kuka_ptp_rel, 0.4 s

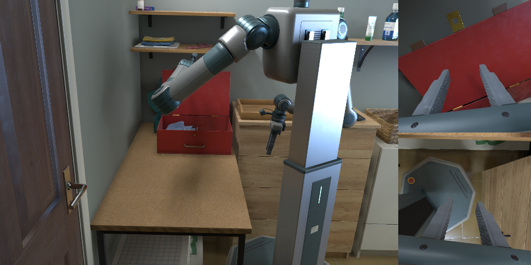R joints -11 18 -67 129 -9 -101 15, 171 -13 869, 14 8 -99, 76 -64 6, 44. L joints 22 47 -34 123 38 -42 5, 643 177 1166, 74 -54 -39, -64 -74 -20, 58. Torso joints 944. Base. Camera -1041 1154 1548, 80 -49 -34, -52 -86 2

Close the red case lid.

L: PTP_REL {A1 4.04, A2 -3.19, A3 0.41, A4 -12.68, A5 6.85, A6 13.49, A7 -1.96}
L: GRIP(61.0)
